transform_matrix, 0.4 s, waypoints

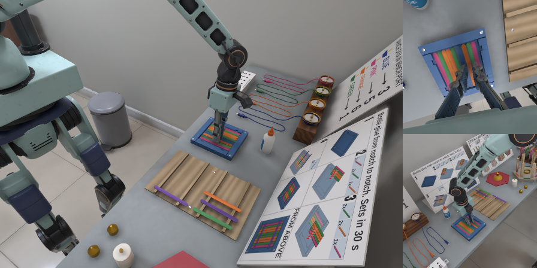R 459 389 34, 1 -12 -99, 12 -99 12, 13. Base. Camera 762 -125 606, -42 58 -69, 79 61 3
matrix: 0.992 0.122 0.014 0.459 0.122 -0.985 -0.118 0.389 -0.001 0.119 -0.993 0.034; gripper: 0.013
base: 0.000 0.000 0.000

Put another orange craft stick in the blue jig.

matrix: 0.992 0.122 0.014 0.460 0.123 -0.986 -0.117 0.379 0.000 0.118 -0.993 0.033; gripper: 0.014
